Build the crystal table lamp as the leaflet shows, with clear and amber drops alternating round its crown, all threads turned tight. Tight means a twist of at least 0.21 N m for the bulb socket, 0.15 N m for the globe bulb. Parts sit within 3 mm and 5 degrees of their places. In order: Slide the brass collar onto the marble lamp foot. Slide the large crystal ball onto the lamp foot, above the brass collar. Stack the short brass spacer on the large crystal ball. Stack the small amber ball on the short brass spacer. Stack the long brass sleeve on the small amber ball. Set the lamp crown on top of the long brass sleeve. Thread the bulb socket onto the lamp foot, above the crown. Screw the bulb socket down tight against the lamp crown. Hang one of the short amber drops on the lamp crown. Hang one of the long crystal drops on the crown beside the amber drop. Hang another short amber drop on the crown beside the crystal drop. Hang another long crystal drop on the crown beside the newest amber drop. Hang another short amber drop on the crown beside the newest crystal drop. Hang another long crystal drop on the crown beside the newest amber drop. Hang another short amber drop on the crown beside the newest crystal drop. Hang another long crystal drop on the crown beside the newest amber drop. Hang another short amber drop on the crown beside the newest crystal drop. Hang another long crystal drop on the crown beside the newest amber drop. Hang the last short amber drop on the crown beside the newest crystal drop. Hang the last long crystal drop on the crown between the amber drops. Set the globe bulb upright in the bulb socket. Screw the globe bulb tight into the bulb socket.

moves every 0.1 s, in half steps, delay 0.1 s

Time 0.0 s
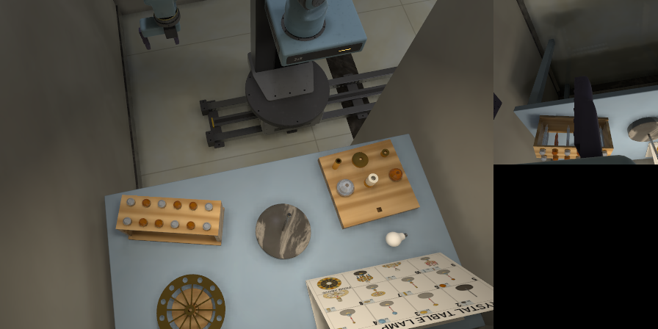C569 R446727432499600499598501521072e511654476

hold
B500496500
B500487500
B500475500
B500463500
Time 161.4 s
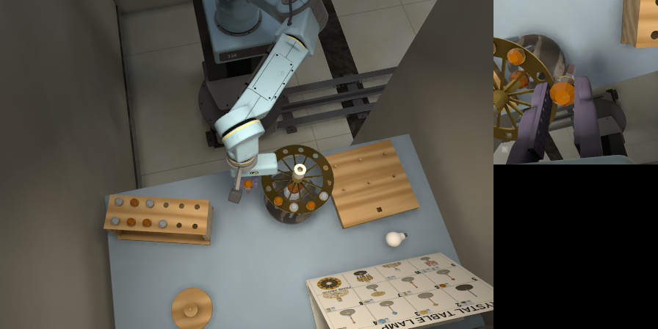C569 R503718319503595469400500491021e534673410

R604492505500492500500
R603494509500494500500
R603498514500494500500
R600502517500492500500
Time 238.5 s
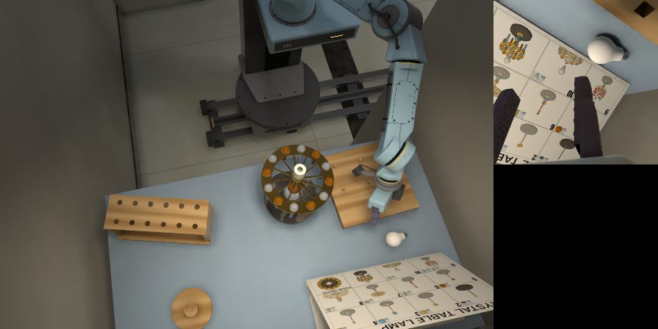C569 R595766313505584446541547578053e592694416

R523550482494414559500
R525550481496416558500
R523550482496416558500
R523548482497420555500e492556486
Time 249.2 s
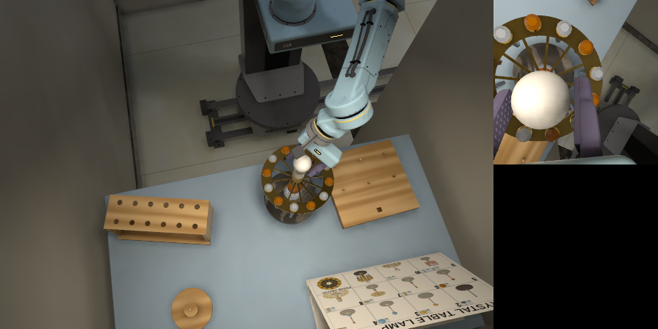C569 R526716335454585477421472554056e569658425

R498508501514500471500e403478486
R498508501513502473500e408488486
R500508500513502473500e408496486
R497508499514500475500e409504483
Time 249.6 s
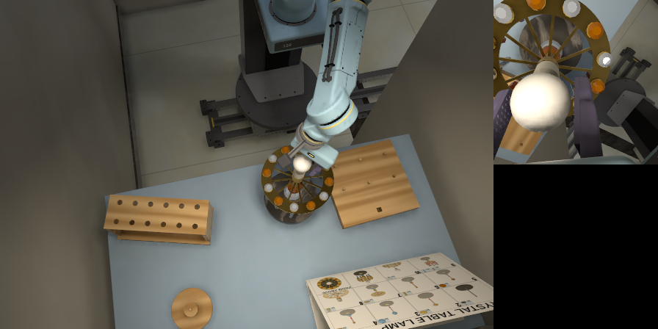C569 R526717336473595486416484552056e548654422

R500508500512500476500e416512485
R503508501512500476500e419518486
R501506502512500476500e420524483
R500504500511502478500e426528483
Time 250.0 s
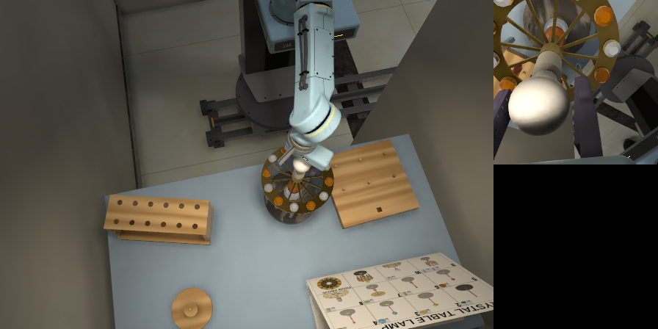C569 R526717336490599495414494551056e530658419

R502506499509502481500e435534483
R502504499507500486500
hold
hold
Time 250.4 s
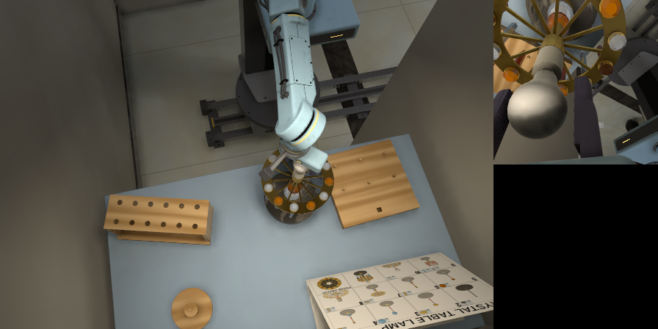C569 R526718336500600500414500551056e521663417

hold
R508498499
R514494498500500500484
R512494497
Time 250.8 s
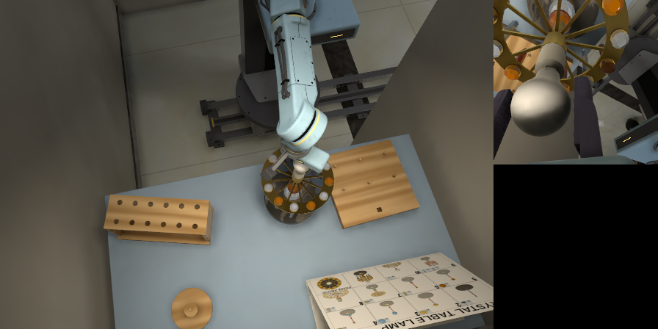C569 R527717335500600500414500551054e522663416

hold
hold
hold
R500500500
R500500500500500500496
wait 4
R503500503500526500500
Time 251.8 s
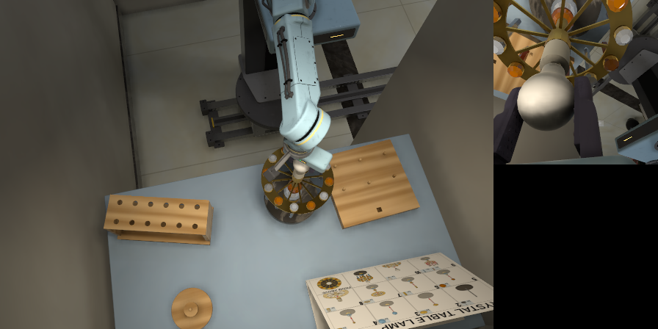C569 R528717335500600500414500551043e522663416

R507500508500554500500
R510500509498574501500e504486509
R513500510500588500500e508486510
R516500508500594500500e518486506
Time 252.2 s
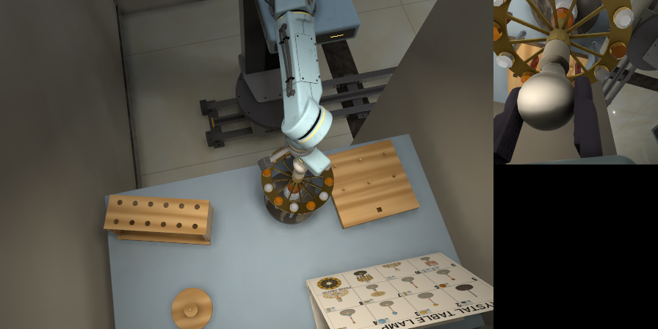C569 R530717337500600500444500583043e524660418

R518500506501596502500
R518500501501600502500
R519500499501600502500
R517500495501598502500
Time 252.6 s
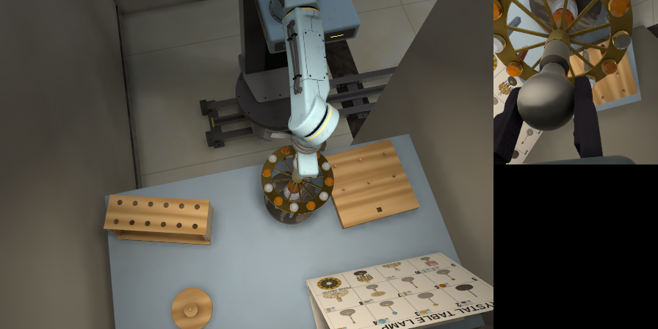C569 R533717338500600500515500599043e529659418

R518500491500602500500
R515500489500604500500
R514500486501604502500
R510500483501608502500
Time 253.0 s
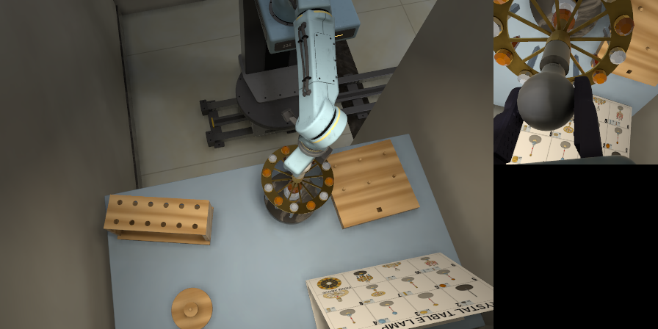C569 R537718335500600500580500560043e536661416

R508500482498608501500
R502500480499610503500
R499500481501610502500
R494500481501612502500
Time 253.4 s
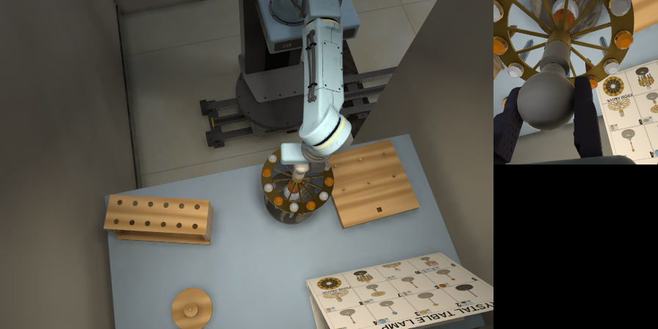C569 R538718331501600500598499481043e540667412

R491500484499612503500
R488500486499610503500
R485500491501608502500
R484498493500606500500
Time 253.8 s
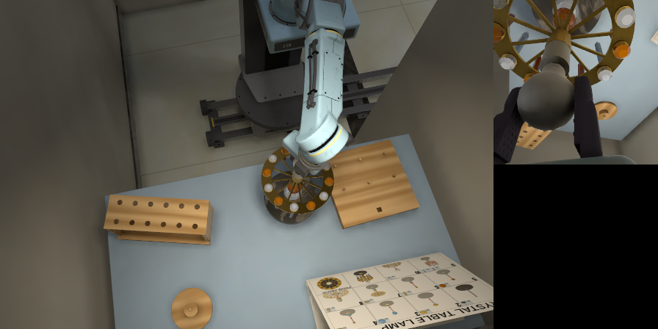C569 R535718328500600499550499414043e541673408

R484498498500606500500
R483498501500604500500
R484498504500606500500
R486498508500604500500
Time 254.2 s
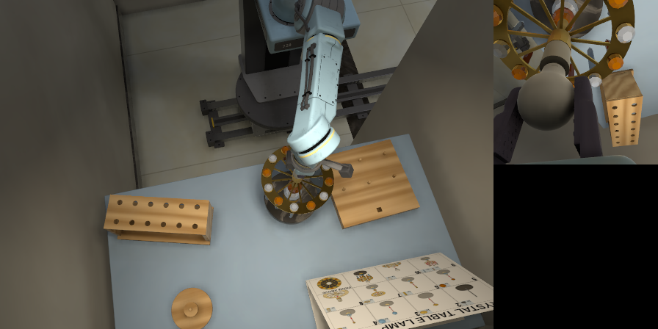C569 R531718327500600499473499404043e541674408

R487498512500604500500
R491498515500604500500
R493498516500604500500
R497498519500608500500
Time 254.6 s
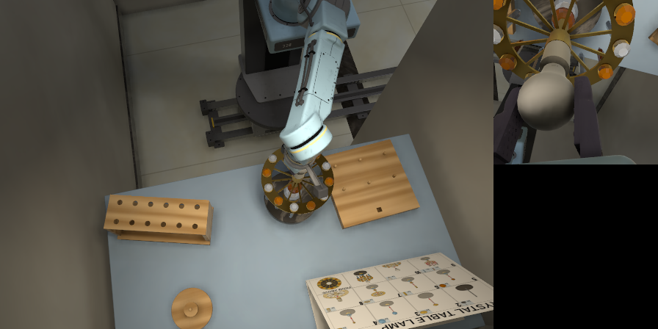C569 R527718330500600500413500451043e544671410

R499498520500608500500
R503498518500602500500
R507498517500596500500
R508498514500580500500
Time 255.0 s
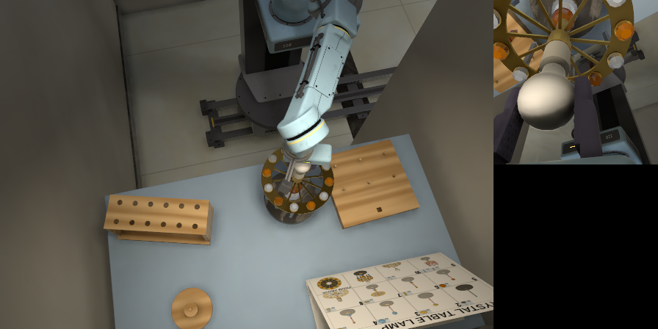C569 R527718334500600500404500529043e551668412

R508498510501560502500
R504498505500534500500
R503498503500514500500
hold
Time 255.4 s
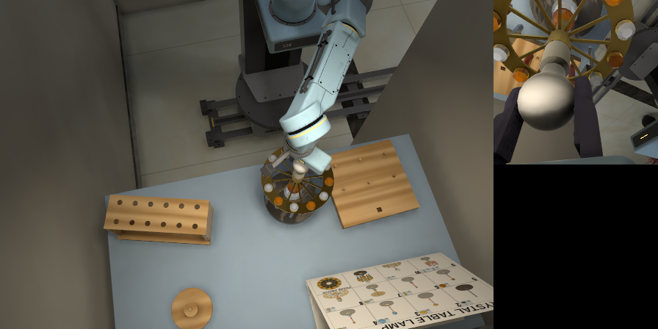C569 R528718336500600500422500563043e555668413

R502498499500500500513
hold
R502498499
hold
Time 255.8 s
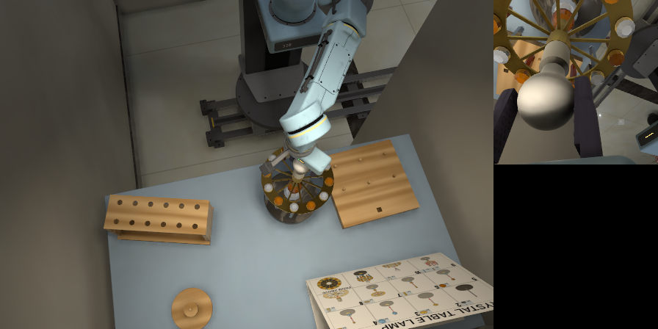C569 R528718336500600500423500564056e555668413

hold
hold
R495498498500472500500
R489498494500444500500
R488498486500420500500
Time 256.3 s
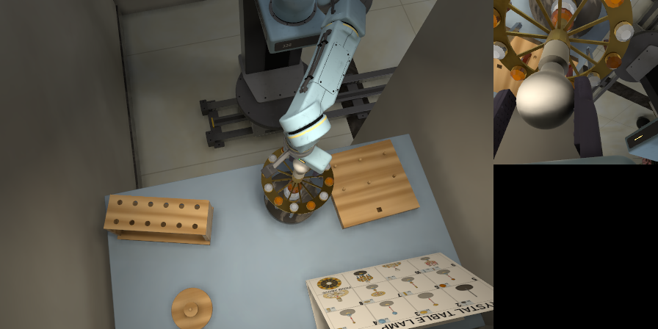C569 R527718335500600500412500547056e552668413

R492502480502402499500
R496502476502394499500
R501502476499392498500
R506500478499394498500
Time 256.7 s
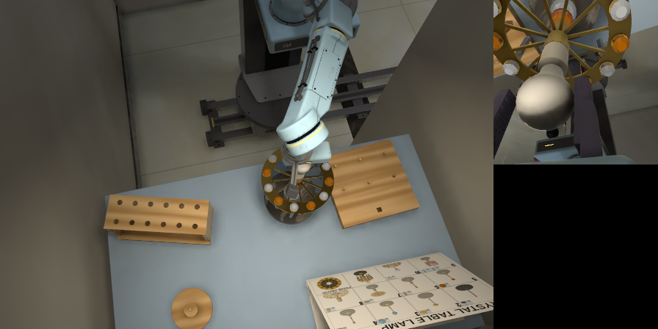C569 R526718330500600500404500471056e544671410

R511500480500396500500
R515502483502398499500
R518500486502398499500
R520500490500398500500
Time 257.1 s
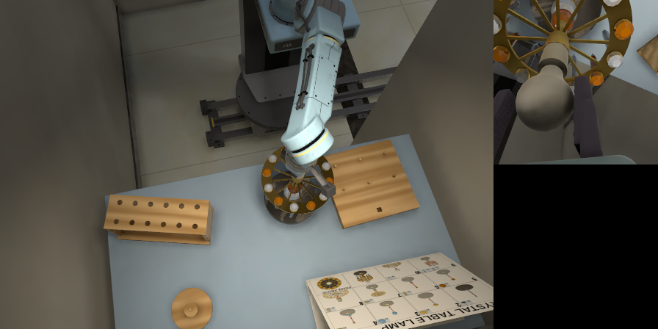C569 R529718327500600500453500411056e540677407

R524502495500396500500
R523500499500396500500
R523500504500394500500
R523500508502392499500
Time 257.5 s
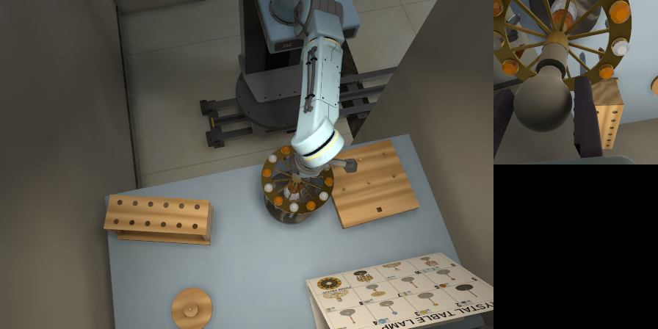C569 R534718326500600500532500405056e540676407

R521500513502390499500
R518500517499386498500
R514498523499388498500
R510498524500388500500
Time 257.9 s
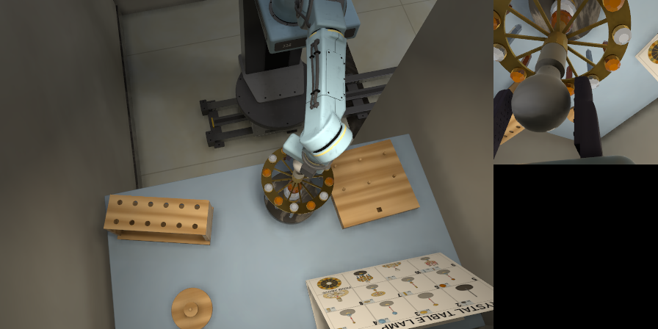C569 R538718330501600500592499462056e541668411

R504500524500386500500
R498498527500388500500
R491500525500390500500
R489500522500392500500
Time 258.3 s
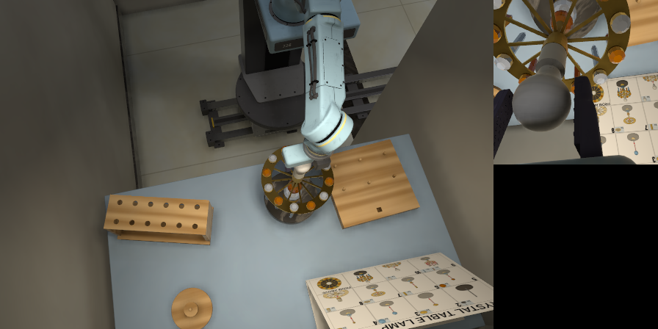C569 R538718336500600500589500545056e537661416

R485500517500394500500
R482500514500396500500
R479498511501400497500
R477500507501402497500
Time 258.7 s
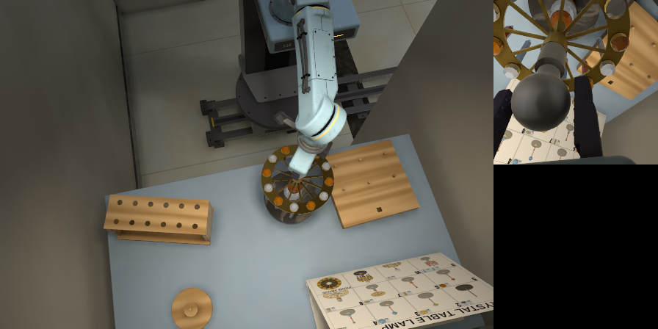C569 R535718339500600500531500595056e530657419

R477500501500402500500
R480500498500404500500
R480500493499406498500
R480500489499404498500
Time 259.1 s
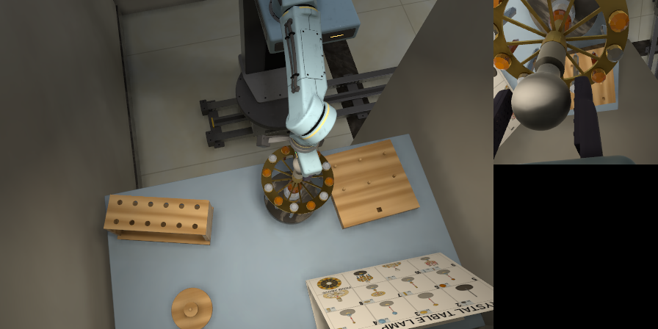C569 R530718338500600500458500591056e524659419

R485500489500410500500
R489502489500428500500
R492500490500448500500
R496500495500472500500
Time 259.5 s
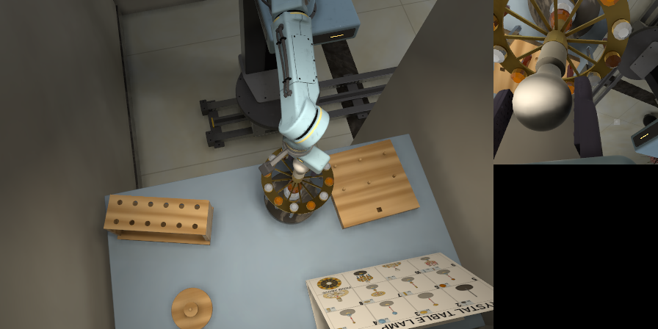C569 R527718336500600500416500554056e522662417

hold
R504500498
R507500495500500500484
hold
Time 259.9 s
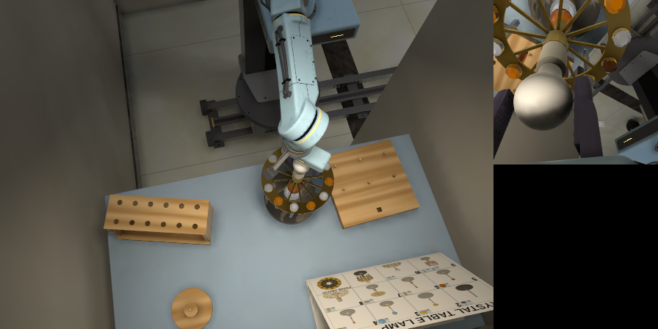C569 R528718335500600500414500551056e522663416

hold
hold
hold
hold
R500500500500500500495
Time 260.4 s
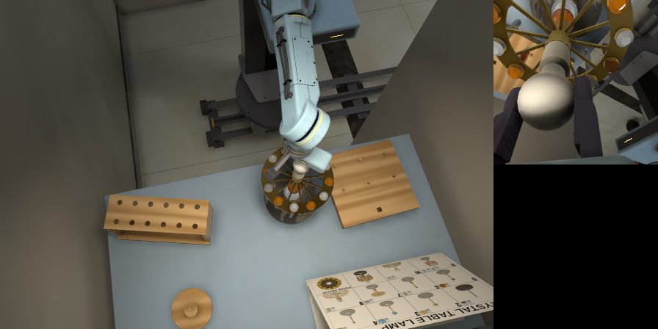C569 R528718335500600500414500551043e522663416

hold
hold
R503500503500526500500
R506500508500554500500
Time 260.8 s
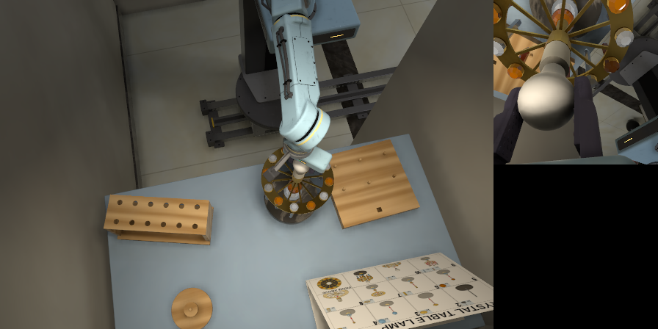C569 R528718335500600500415500553043e522662417

R511500511500574500500
R513500510500588500500
R516500508501594502500
R518500506501598502500
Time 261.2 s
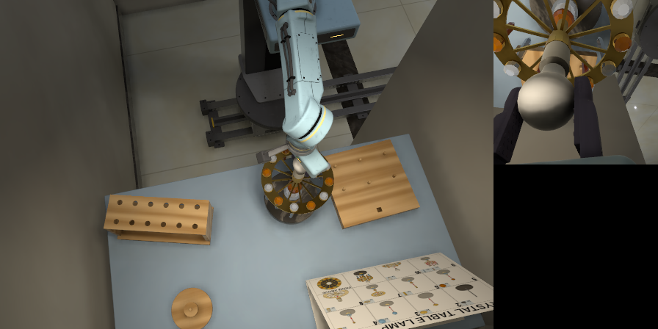C569 R530718337500600500460500592043e526659418

R519500503500598500500e518494501
R519500499501598502500
R518500497501600502500
R519500492501602502500
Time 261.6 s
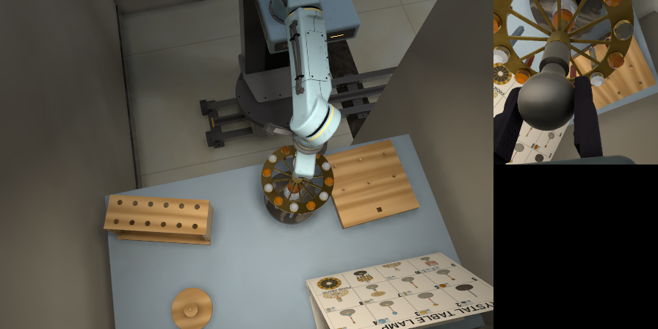C569 R534718337500600500533500594043e531659418

R515500489500604500500
R514500486500606500500
R510500483500608500500
R508500482501610502500
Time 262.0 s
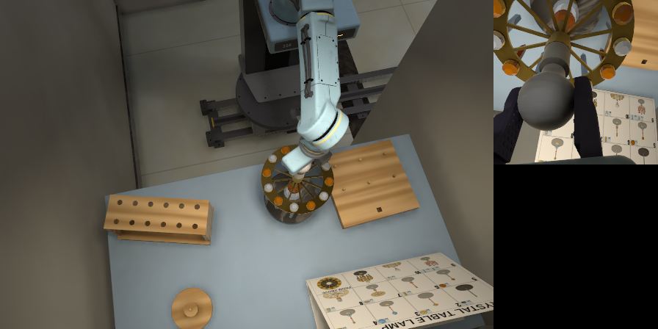C569 R537718335500600500591500542043e537662415

R503500481501610502500
R499500481501608502500
R494500481499612503500
R491500482499612503500
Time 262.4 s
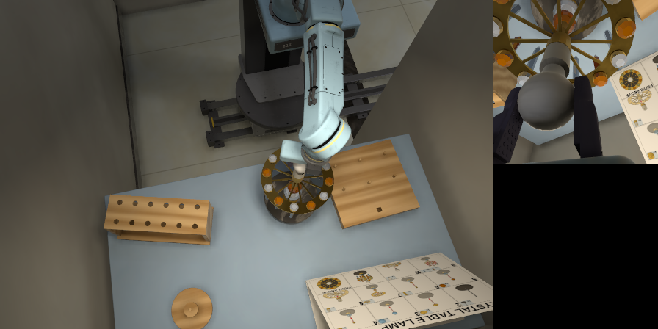C569 R537718330501600501592499461043e540669411

R488500486501610502500
R485500489501608502500
R484500493501610502500
R483500496501608502500
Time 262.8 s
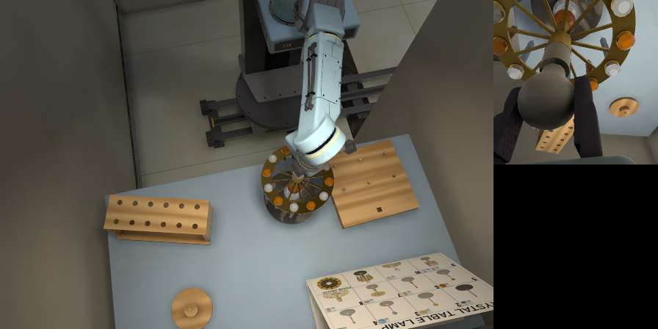C569 R534718327501600500532499405043e540674408

R483500501501604502500
R484500504501604502500
R486500508503604501500
R487500512502604499500
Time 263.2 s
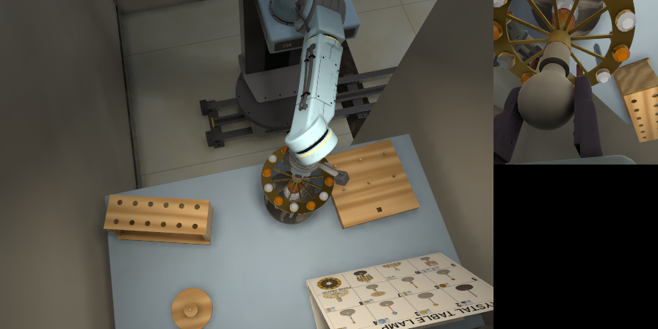C569 R530719328500600500454500411043e541674408

R489498515500604500500
R492498516500604500500
R497498519500606500500
R499498520500608500500
